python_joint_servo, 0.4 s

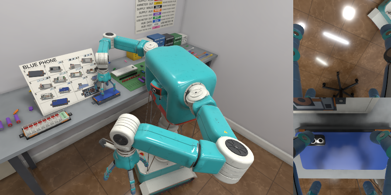R joints 79 65 -66 123 92 -89 -80, 391 -216 71, 1 1 -100, -91 40 -1, 101, tips 0 -57 123, 58 0 123, 0 58 123, -58 0 123. L joints 70 89 -51 108 -78 97 -53, 423 413 155, 0 0 -100, 0 -100 0, 126, tips 0 73 123, 73 0 123, 0 -73 123, -73 0 123. Torso joints 323. Base. Camera 501 718 729, -31 -72 -62, -93 36 6
right.servo_j([1.381, 1.126, -1.152, 2.155, 1.605, -1.553, -1.405])
right.gripper.move(0.101)
right.move_thumb(0.000, -0.057, 0.123)
right.move_index(0.058, 0.000, 0.123)
right.move_middle(0.000, 0.058, 0.123)
right.move_ring(-0.058, 0.000, 0.123)
left.servo_j([1.229, 1.561, -0.886, 1.879, -1.358, 1.701, -0.923])
left.gripper.move(0.126)
left.move_thumb(0.000, 0.073, 0.123)
left.move_index(0.073, 0.000, 0.123)
left.move_middle(0.000, -0.073, 0.123)
left.move_ring(-0.073, 0.000, 0.123)
torso.move(0.323)
base.move(0.000, 0.000, 0.000)

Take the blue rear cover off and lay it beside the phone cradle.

right.servo_j([1.340, 1.106, -1.183, 2.152, 1.540, -1.528, -1.391])
right.move_thumb(0.000, -0.057, 0.124)
right.move_index(0.057, 0.000, 0.123)
right.move_middle(0.000, 0.057, 0.123)
right.move_ring(-0.057, 0.000, 0.123)
